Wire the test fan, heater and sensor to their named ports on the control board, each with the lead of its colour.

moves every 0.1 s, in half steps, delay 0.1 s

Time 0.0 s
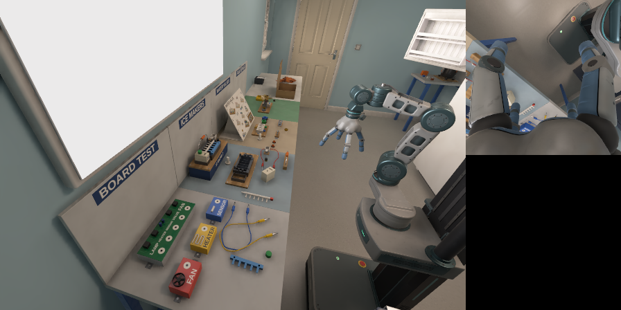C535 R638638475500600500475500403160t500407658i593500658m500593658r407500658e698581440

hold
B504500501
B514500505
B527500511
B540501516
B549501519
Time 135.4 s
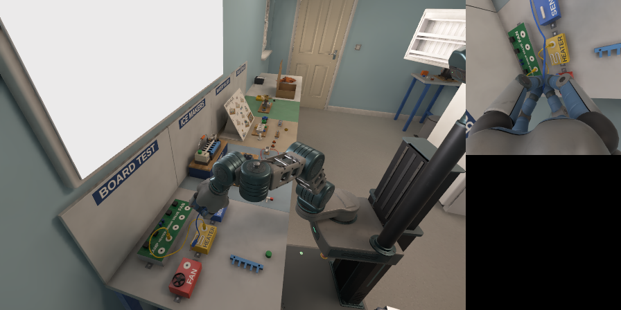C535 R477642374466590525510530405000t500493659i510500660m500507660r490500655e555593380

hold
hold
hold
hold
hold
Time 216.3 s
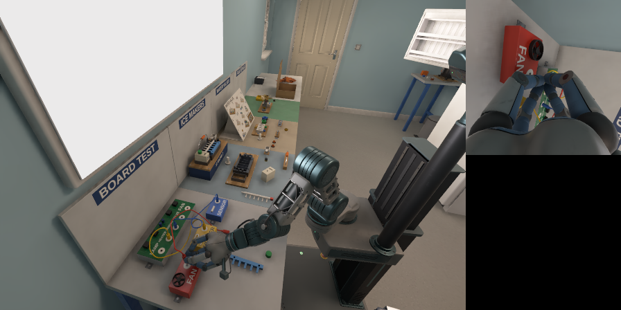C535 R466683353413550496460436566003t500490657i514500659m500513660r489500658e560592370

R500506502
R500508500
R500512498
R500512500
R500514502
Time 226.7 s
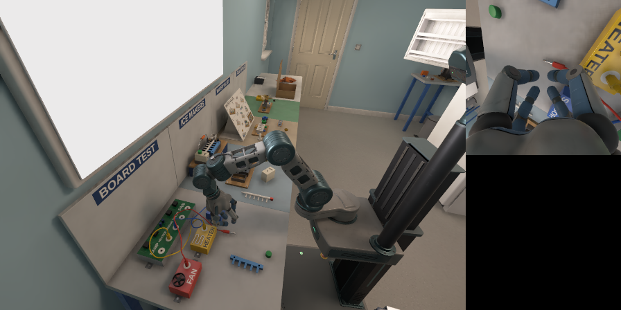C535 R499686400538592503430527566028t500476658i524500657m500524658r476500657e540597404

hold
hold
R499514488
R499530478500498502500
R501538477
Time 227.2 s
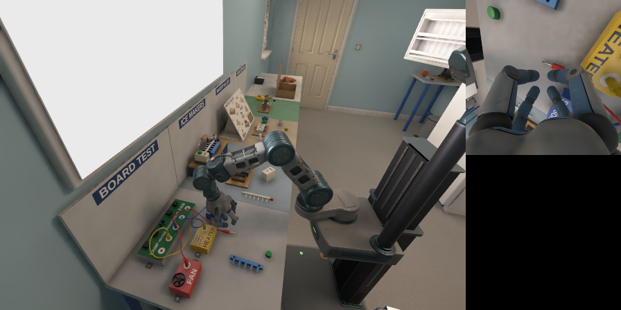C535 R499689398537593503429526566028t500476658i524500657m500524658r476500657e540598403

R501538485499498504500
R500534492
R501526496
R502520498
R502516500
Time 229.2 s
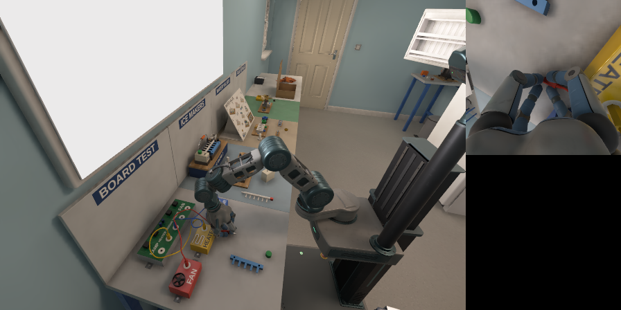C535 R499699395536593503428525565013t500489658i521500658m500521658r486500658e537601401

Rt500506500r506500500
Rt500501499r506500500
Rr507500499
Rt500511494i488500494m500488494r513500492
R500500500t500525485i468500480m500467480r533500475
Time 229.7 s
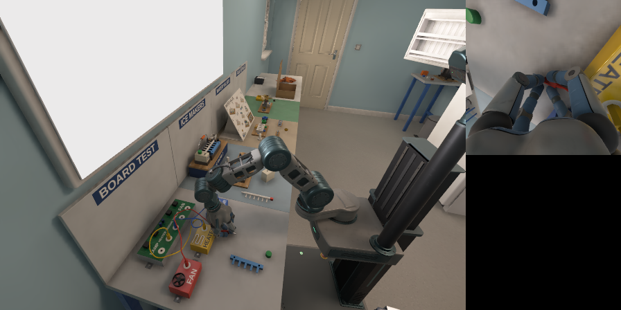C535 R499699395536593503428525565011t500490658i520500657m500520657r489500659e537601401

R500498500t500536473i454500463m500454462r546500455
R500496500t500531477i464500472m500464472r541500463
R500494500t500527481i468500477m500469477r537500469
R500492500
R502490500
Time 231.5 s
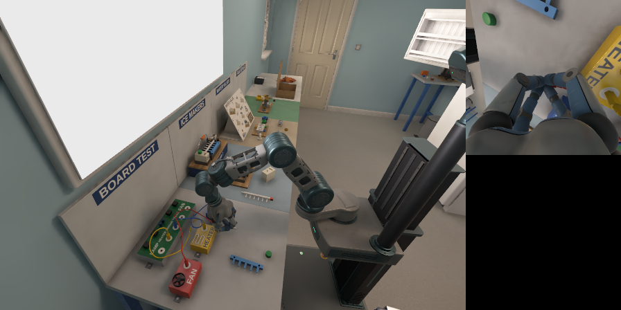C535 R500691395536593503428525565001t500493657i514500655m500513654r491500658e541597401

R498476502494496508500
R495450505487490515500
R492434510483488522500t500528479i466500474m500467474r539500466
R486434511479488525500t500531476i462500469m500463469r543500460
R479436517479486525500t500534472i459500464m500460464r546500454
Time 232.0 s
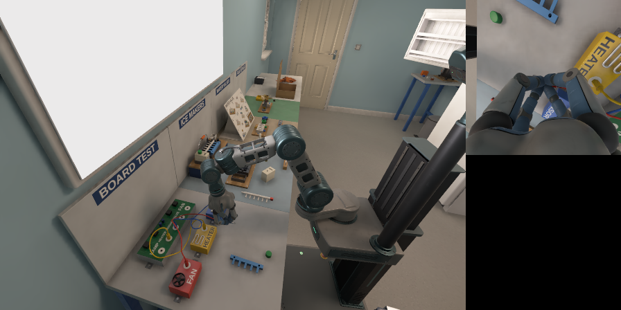C535 R498680396524597496421522557001t500494657i514500655m500513654r491500658e548591404

R474438520480484527500t500535471i457500461m500458461r547500451
R468442524481484527500
R465446526481486527500
R459452528482486529500i458500461
R456458531482486529500
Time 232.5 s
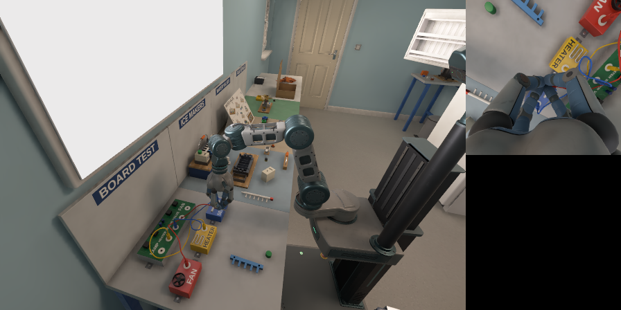C535 R489664402500598480410509542000t500494657i514500654m500513654r491500657e557586413

R454464533484486530500
R451470536484486530500
R447476537484486530500t500533473i460500464m500460464r546500454
R443484538487486532500t500529478i465500472m500466472r541500463
R443494538487488534500t500530476i463500469m500463469r543500460
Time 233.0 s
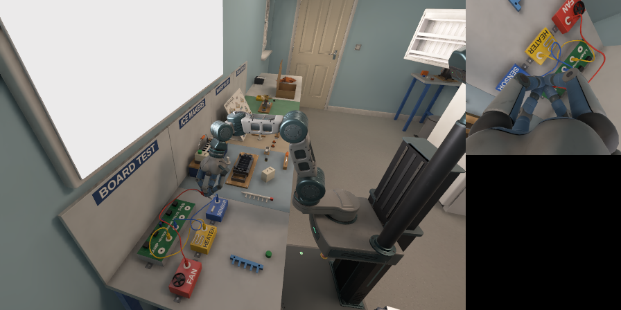C535 R474655411475590464405485529000t500494657i514500654m500513654r491500658e556587426

R445502537487488534500t500533473i459500464m500460464r546500454
R445514537489488533500t500535471i458500461m500458461r548500451
R445526537489488533500
R452538531490490535500
R460550530491492535500
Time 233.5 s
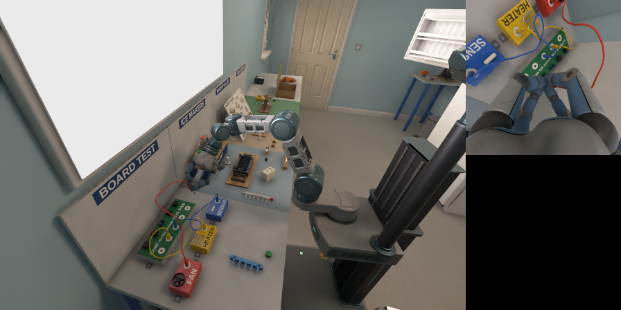C535 R458660420454574451411459521000t500494656i514500654m500513654r491500658e550592437

R472560521491492535500
R479566515491492535500
R488564511493492532500
R493560506496494528500
R498550502498496519500
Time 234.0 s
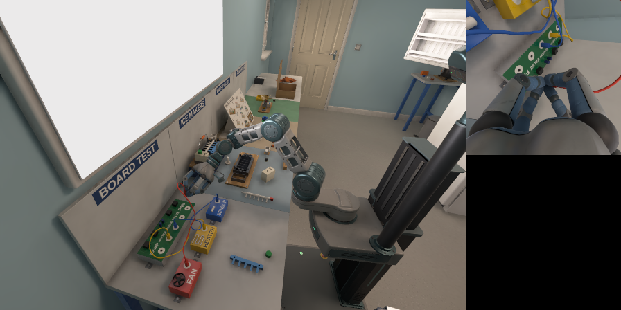C535 R453675424439554443426436518000t500494656i514500654m500513654r491500658e544600447

R500540500
R500532500498500502500
R500526500
R500514500
hold
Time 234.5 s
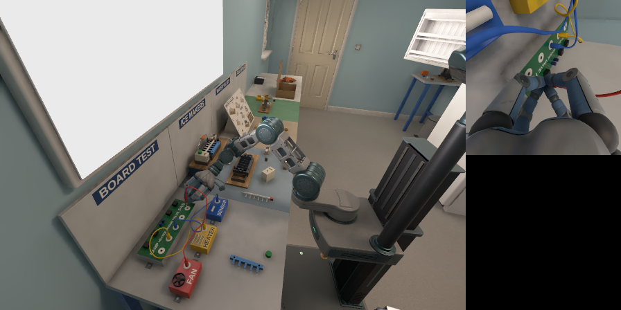C535 R452683424437551442428433519000t500495656i514500654m500513654r491500658e541605450

hold
hold
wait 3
R500506500500500498500
R502510500499500494500
R502512500
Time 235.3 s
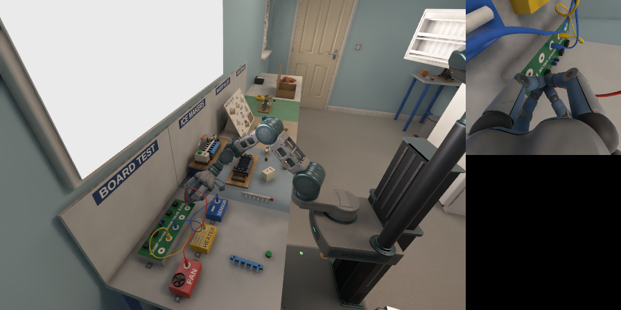C535 R453684424438552442427434519000t500495656i514500654m500513654r490500658e540605450

R500510500
R500510500
R500512500
R500514500
R500514500
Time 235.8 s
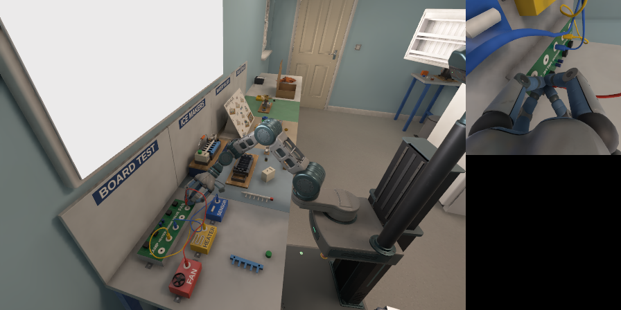C535 R453687424438553442427435519000t500495656i514500654m500513654r490500658e539607451

R500512500
R500512500
R500510500
hold
hold
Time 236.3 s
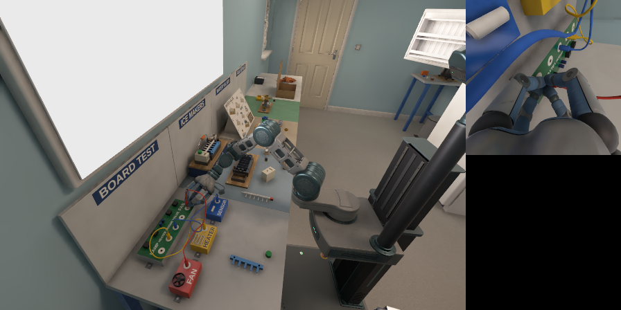C535 R453689424438552441427435519000t500495656i514500654m500513654r490500658e538609452

hold
hold
hold
R500498500503500497500t500533473i458500462m500459462r547500452
R500494500506500492500t500521483i468500475m500469475r536500468
R500492500511500487500t500497496i492500494m500493494r508500490
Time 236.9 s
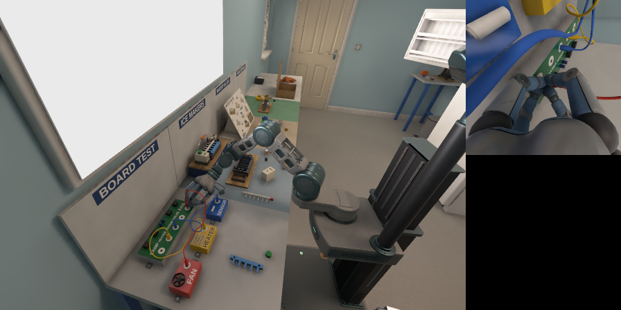C535 R452689424439554442425436518000t500495656i514500654m500513654r490500658e538607450

R500488500517500484500t500479501i512500502m500513502r485500499
R498484498516502482500t500478502i515500503m500516503r482500501
R494482493514502482500i517500504m500518504
R494488491512502481500i513500503m500511503
R492488494512502481500i503500501m500503501
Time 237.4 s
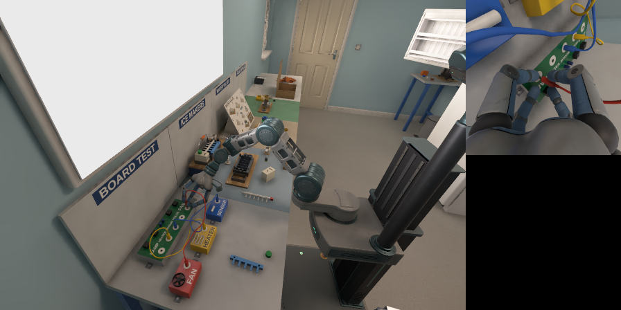C535 R452687424447569450417445511034t500474657i527500657m500527657r475500657e540602444

R494486493512502483500i499500500m500499500
R494486491513500483500i497500500m500498500
R494486493512500483500m500498500
R493488495513502483500i499500500
R495492495508502490500
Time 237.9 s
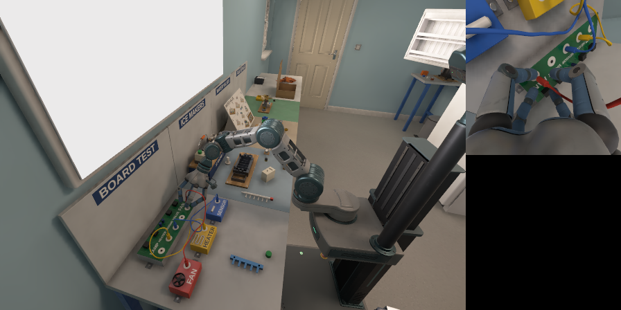C535 R451683422461583460409460507038t500472657i529500658m500529658r472500658e538601436

hold
hold
R500500502
hold
hold
Rt500504501i494500500m500494500r506500500
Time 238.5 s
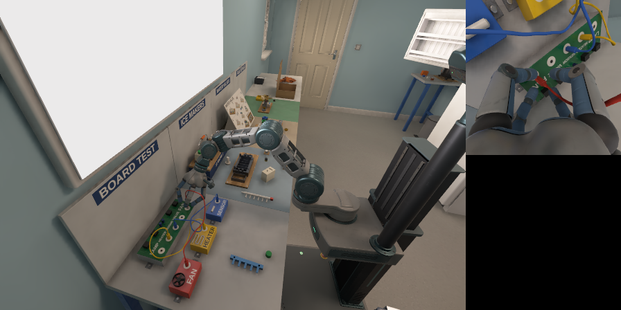C535 R450683422463585462408462506038t500472657i529500658m500528658r472500658e538601435

R502500500502500500500
Rt500505500i494500500m500494500r506500500
R500500498t500506500i494500500m500494500r506500500
Rt500506500i494500500m500494500r506500500
R500500500t500505500i494500500m500494500r506500500
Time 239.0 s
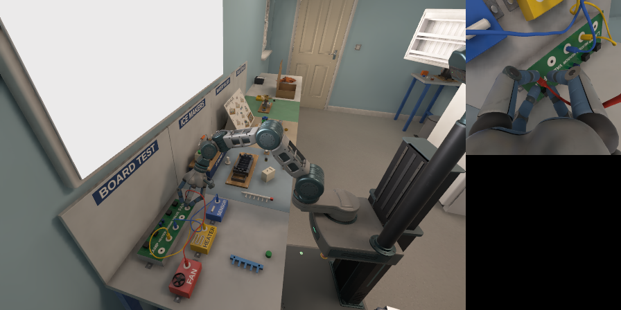C535 R450683422463585463408462506023t500479658i521500658m500521658r479500658e538601435

Rt500506500i494500500m500494500r506500500
Rt500506500i494500500m500494500r506500500
Rt500506500i494500500m500494500r506500500
Rt500501499i496500499m500499499r501500499
Rt500514491i478500486m500478486r522500486
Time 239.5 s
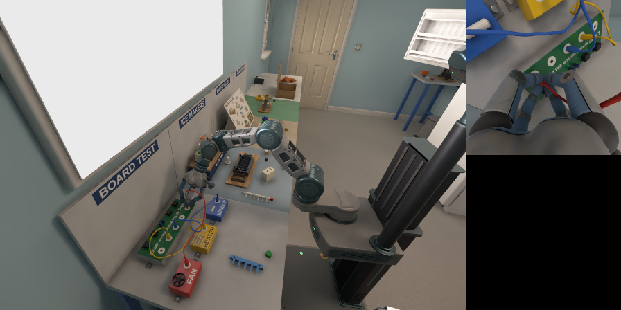C535 R451683422463585463408462506010t500485659i515500659m500515659r485500659e538601435

Rt500527481i461500469m500460468r540500468
R500504500t500535472i451500451m500451452r550500451
R500508500t500534473i453500453m500452453r549500452
R500516500500500500500
R502520500m500453454r548500453
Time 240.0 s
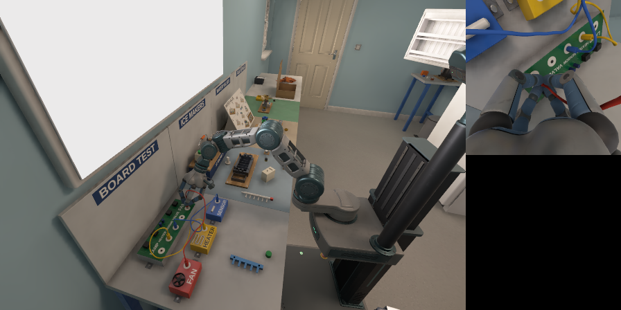C535 R450684422462585463408462506005t500488656i511500656m500512657r487500657e538601435

R502524500t500533474i454500454
R500528500
hold
hold
hold
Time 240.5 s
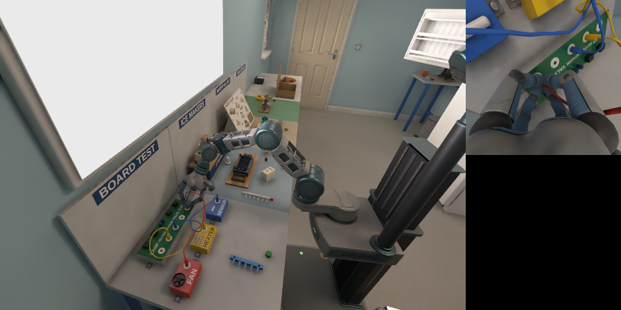C535 R450686422462585463408461506005t500488656i511500656m500512657r487500657e537602435

R500514500
R500518500
R502518500
R500520500
hold
hold
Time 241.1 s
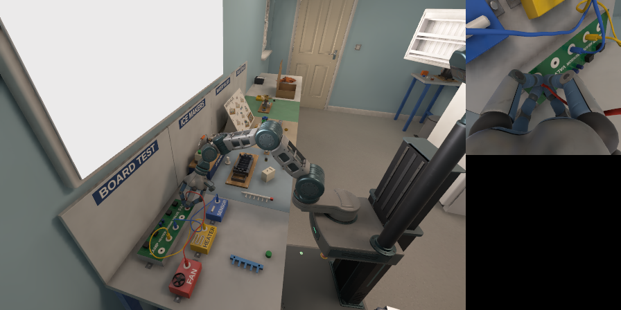C535 R450687422462584463408461506005t500488656i511500656m500512657r487500657e537602435

R500518500
R500514500
R500512500
R500510500
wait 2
R500506500t500529478i458500460m500457460r544500459
R500502500t500512490i478500482m500477482r524500481
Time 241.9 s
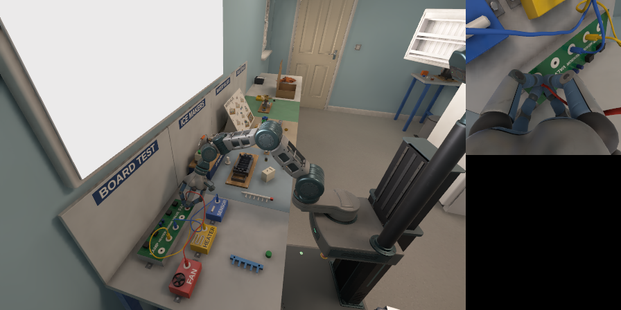C535 R450687422462585463408462506005t500488656i511500656m500512657r487500657e537602435

R500500500t500491500i507500498m500506498r495500497
Rt500483502i518500501m500518501r484500500
R505494503t500482503i520500502m500520502r482500501
R508490506t500488502i515500503
R513482513t500497500i505500501m500506501r494500501
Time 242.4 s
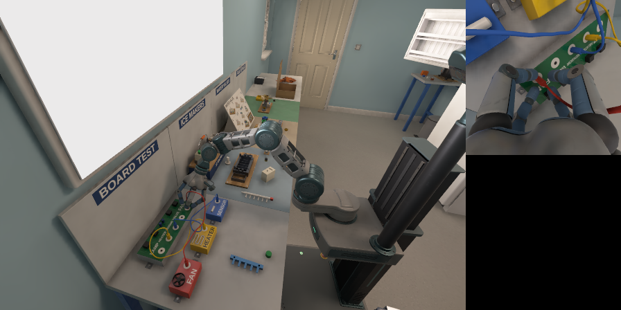C535 R451686422463585463408462506038t500471657i528500657m500528657r473500656e537602435

R519476518t500501500m500500501r500500501
R527466527m500498500
R535458535
R540448542
R543440544
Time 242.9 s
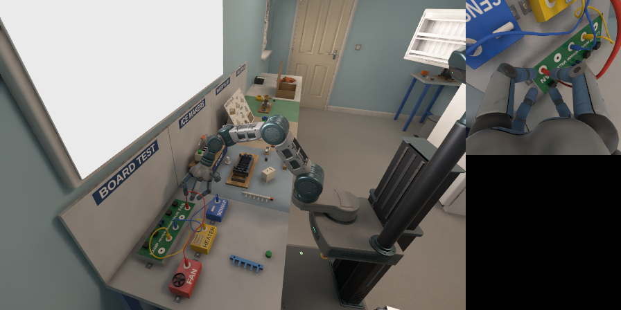C535 R459676430462585463408462506040t500470657i530500657m500530658r471500658e546595438

R538436541
R533438536
R524444525
R516454517
R508474508
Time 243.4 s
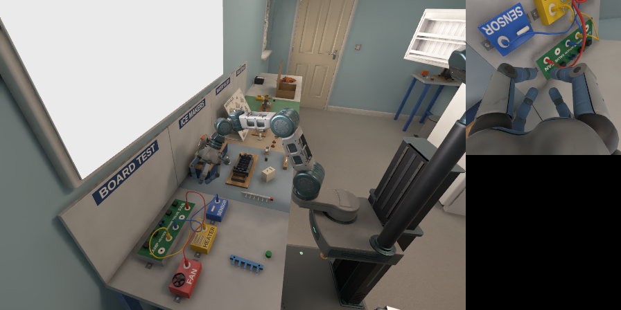C535 R467660438462585463408462506040t500470657i530500657m500530658r471500658e554591442

hold
hold
hold
hold
hold
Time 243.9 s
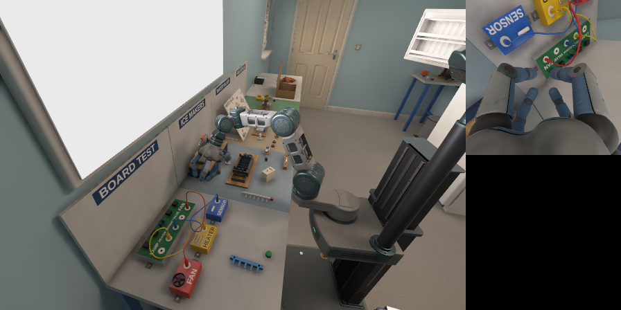C535 R467659439463585463408462506040t500470657i530500657m500530658r471500658e554591443

hold
hold
hold
hold
hold
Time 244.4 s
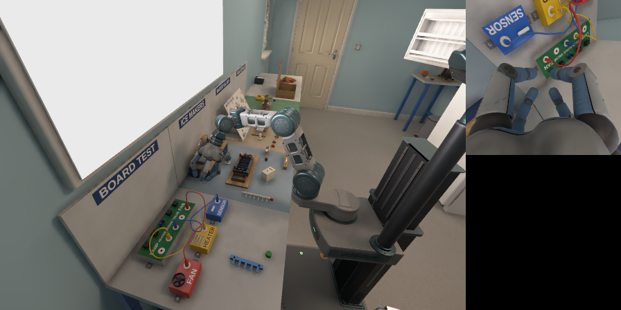C535 R467659439463585463408462506040t500470657i530500657m500530658r471500658e554591443

done
